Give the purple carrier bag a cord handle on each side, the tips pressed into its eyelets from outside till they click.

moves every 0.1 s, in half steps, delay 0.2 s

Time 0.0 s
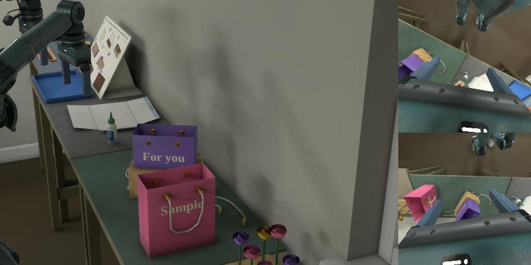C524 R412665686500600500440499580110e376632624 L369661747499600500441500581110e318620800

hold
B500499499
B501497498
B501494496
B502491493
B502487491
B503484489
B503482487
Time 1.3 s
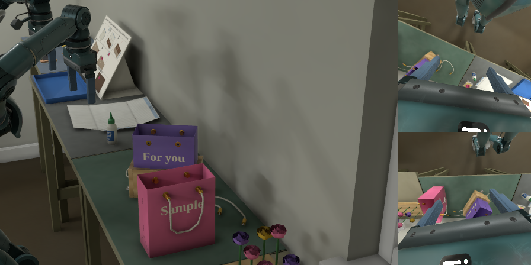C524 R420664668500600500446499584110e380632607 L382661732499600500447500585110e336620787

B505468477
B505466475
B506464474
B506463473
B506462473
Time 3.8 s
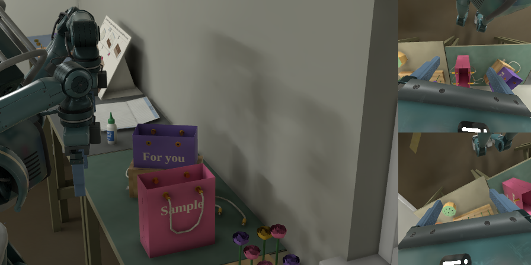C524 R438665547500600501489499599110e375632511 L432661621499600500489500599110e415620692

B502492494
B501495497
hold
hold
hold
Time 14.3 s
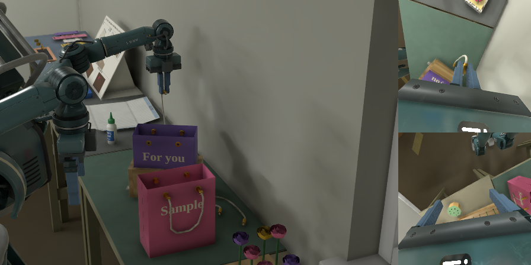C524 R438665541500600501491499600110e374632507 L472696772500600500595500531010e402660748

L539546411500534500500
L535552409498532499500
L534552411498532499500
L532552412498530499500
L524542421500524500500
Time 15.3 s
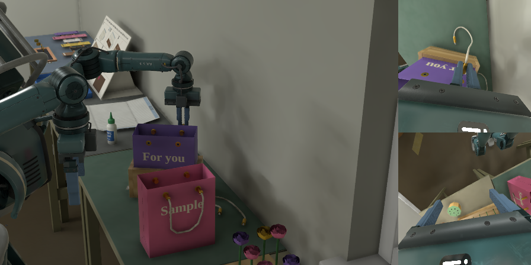C524 R438665541500600501491499600110e374631507 L485715734500600500599500489010e410663744

hold
hold
hold
hold
hold
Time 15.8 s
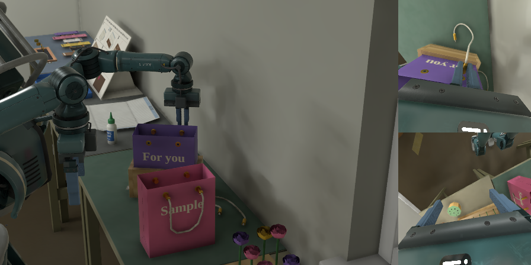C524 R438665541500600501491499600110e374632507 L485714733500600500599500489010e410663744

hold
hold
hold
hold
L501502494
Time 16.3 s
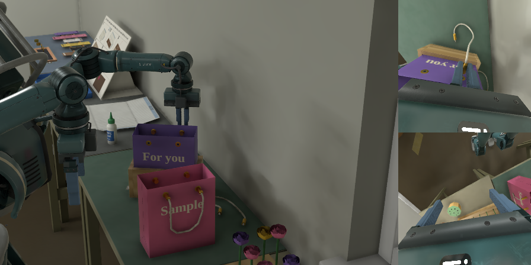C524 R438665541500600501491499600110e374632507 L485714733500600500599500489010e410663744

L502502489
L502502489
L501500491
L499500490
L498500487
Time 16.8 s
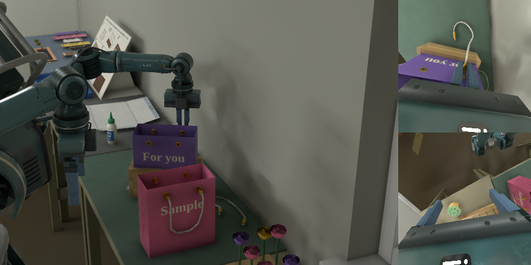C524 R438665541500600501491499600110e374632507 L485715731500600500599500489010e411663744

L498498485
L498498480
L497498473
L497500466496502502500
L496500460495502501500
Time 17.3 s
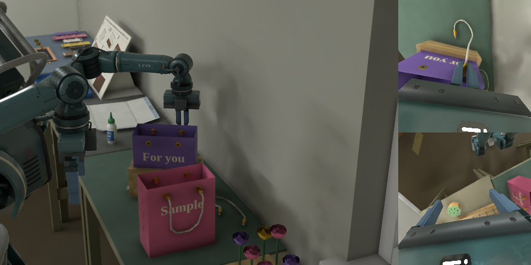C524 R438664542500600500491500600110e374632507 L484715729500600501600500490010e411663744

L496500463
L495500462492502502500
hold
L495500462492504502500
hold
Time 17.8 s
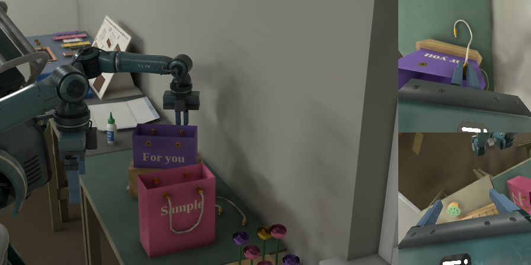C524 R438664542500600500491500600110e375632507 L484715728501600502600500491010e411662744

L496500463
L497500473
L499500486495504501500
L500500496
L501500503497502501500
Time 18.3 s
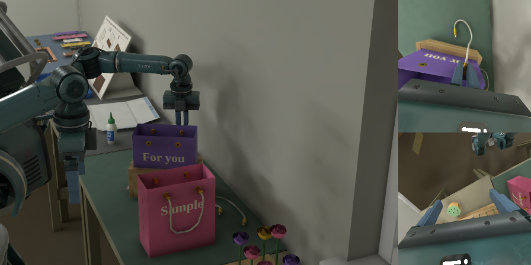C524 R438664541500600500491500600110e374632507 L484715728500600501599500489010e411663744

L503500507
L502502508
L500502507
hold
hold
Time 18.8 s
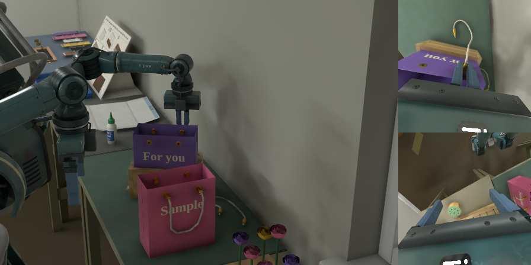C524 R438665541500600501491499600110e374632507 L485715729500600500599500488010e411663744

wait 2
L500500500500498500516
L499500497
hold
L499500497
hold
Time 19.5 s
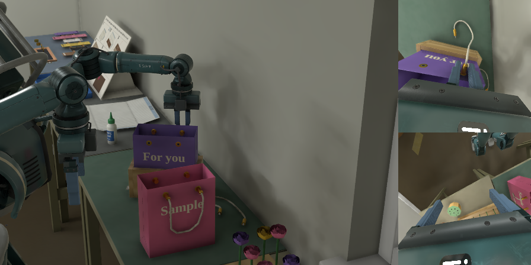C524 R438665541500600501491499600110e374632507 L485715729500600500599500490026e411663744

hold
hold
hold
L501488503
L498480508
L484490511497494501500
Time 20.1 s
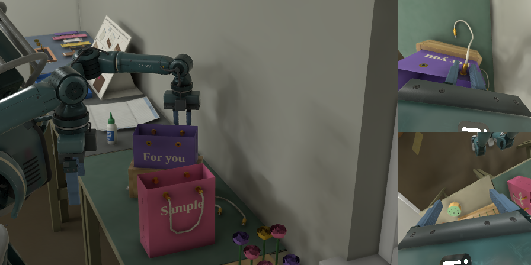C524 R438665541500600501491499600110e374632507 L485715729500600500599500489026e411663744

L470508519495488501503
L456526539493482500500
L447542562490478501500
L435556582490474506500
L444558583489474503500
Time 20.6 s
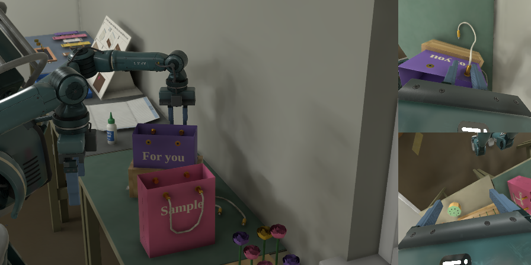C524 R438665540500600501491499600110e374631507 L480713734503600495600496499031e402666750

L466556557492478502500
L482570526493482500500
L502580492496488500500e502514501
L518584469
L522580462
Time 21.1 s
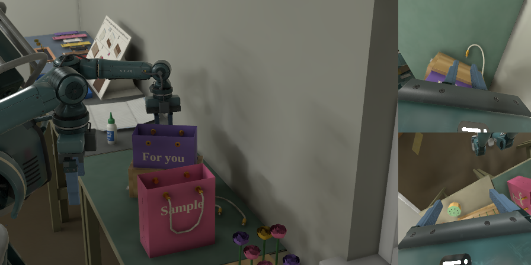C524 R438665541500600501491499600110e374632507 L468732749503599486598500520029e392673755

L515574471
L506554485
L503534495
hold
L500504500
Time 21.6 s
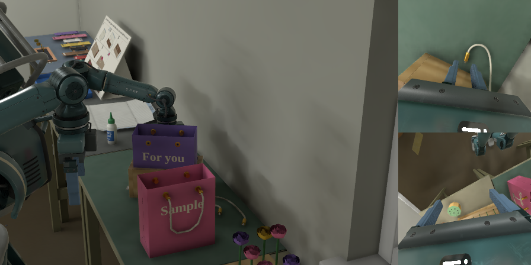C524 R438664541500600501491499600110e374632507 L472750742503599486598500521029e398677753

hold
hold
L500510504500500500497
L502520508500500500493
L504528509
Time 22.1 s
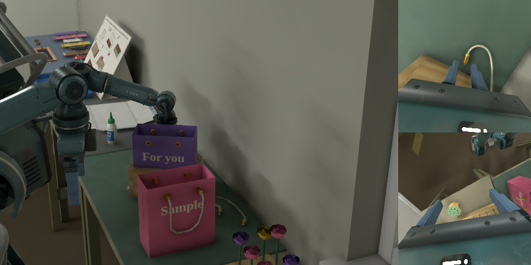C524 R438665541500600501491499600110e374632507 L473751742503599486598500521029e399677753

L503532507
L501528503
L502522501
L500510500
hold
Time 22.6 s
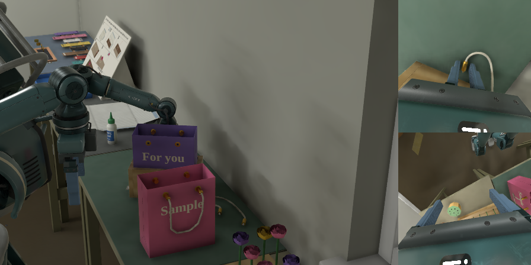C524 R438665541500600501491499600110e374632507 L473759744503599486598500521022e401680752

L499502502500500500478
hold
hold
hold
hold
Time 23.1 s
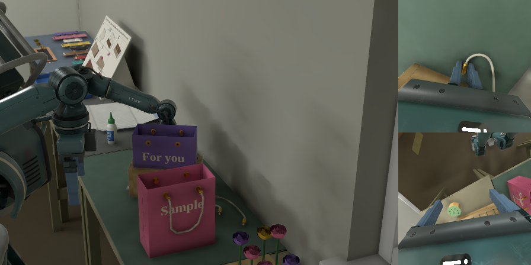C524 R438665541500600501491499600110e374632507 L473760744503599486598500521011e401680752

hold
L500486500500502500500
L497468501500506500500
L484442507500512500500
L472420511500516500500
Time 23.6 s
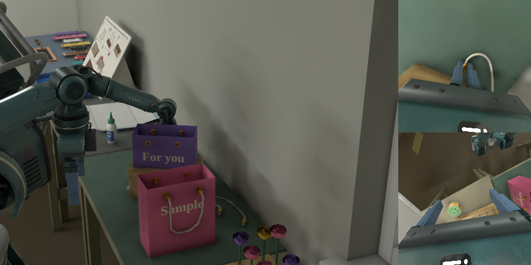C524 R438665541500600501491499600110e374632507 L473756744502599486598500519011e400679752

L464404506500520500500
L462400494500522500500e458474512
L473398479499522502500
L484396472499520502500
L489404475499518502500
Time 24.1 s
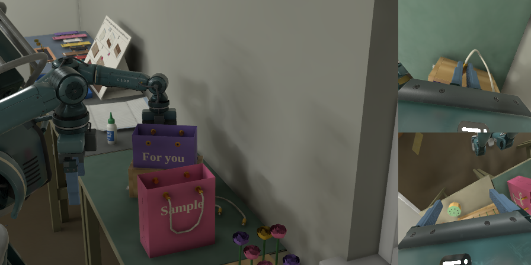C524 R438665541500600501491499600110e374632507 L464732743501599486600499501011e389673755

L490422478499516502500
L492452474500510500500
L495482474
L497496482
hold
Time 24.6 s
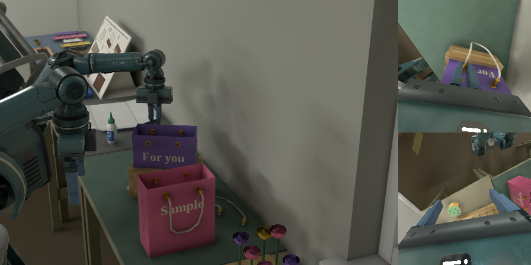C524 R438665541500600501491499600110e374632507 L462715736499599486599500489011e389670755

hold
hold
hold
hold
hold
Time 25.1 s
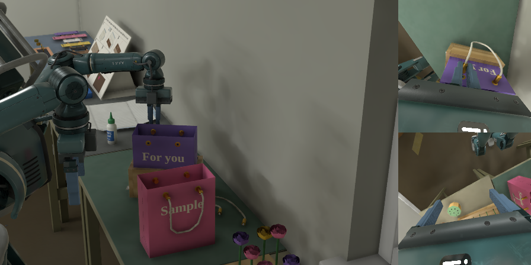C524 R438665541500600501491499600110e374632507 L462714736499599486599500489011e389670755

L501500494
L504500489
L503500488
L499500490
L499500490
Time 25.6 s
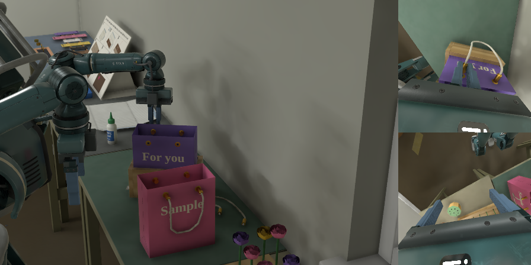C524 R438665541500600501491499600110e374632507 L462714733499599486599500489011e390669755

L500500488
L499500483
L497500477
L496500472497500501500
L497500466495500501500
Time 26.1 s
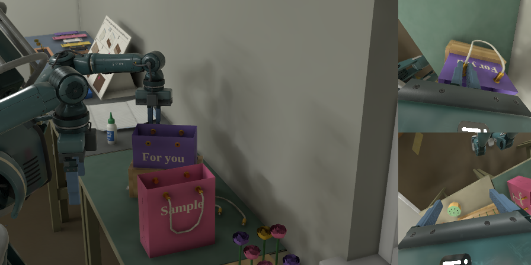C524 R438664541500600500491500600110e374632507 L462714732499599487600500490011e390669755

L497500459
L496500460495502501500
L496500460
hold
L496500460490504501500
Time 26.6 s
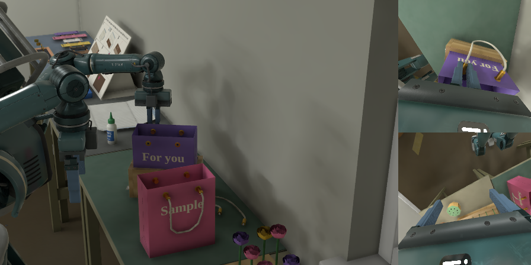C524 R438664542500600500491500600110e375632507 L462714730499599488600500491011e390669755

hold
hold
L497500473492502502500
L500500484
L501500494495502501500
L501500503
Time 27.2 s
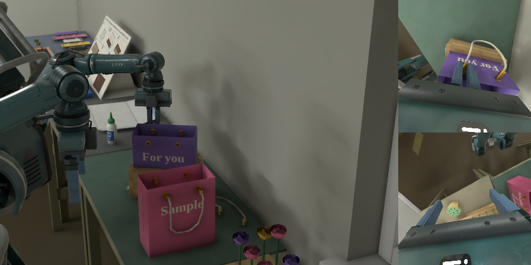C524 R438664542500600500491500600110e374632507 L462714730499599488600500491011e390669755

L503502507
L502502508e496492500
Le498490499
hold
hold
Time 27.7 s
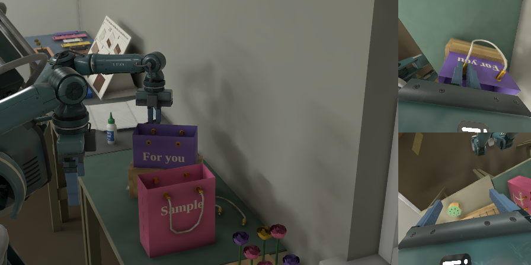C524 R438665541500600501491499600110e374632507 L462715731498599485599500490011e390668755

hold
hold
L501500498503500499516
L500500496
L500500496500500500500
hold
